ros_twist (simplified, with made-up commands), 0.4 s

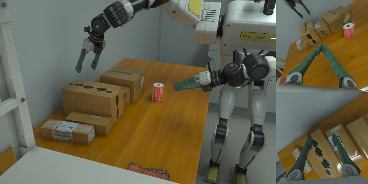R 581 -806 228, -11 -44 -89, -91 40 -9, 75. L 565 -355 189, -10 -91 -41, -75 34 -56, 0. Camera 1581 -205 641, -86 -28 -43, -32 95 2

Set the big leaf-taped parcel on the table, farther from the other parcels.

right_twist: {linear: {x: 0.074, y: -0.138, z: -0.047}, angular: {x: -0.17, y: 0.17, z: 0.55}}
right_gripper: {position: 0.075}
left_twist: {linear: {x: 0.100, y: -0.034, z: -0.093}, angular: {x: -0.31, y: 0.36, z: 0.51}}
left_gripper: {position: 0.000}
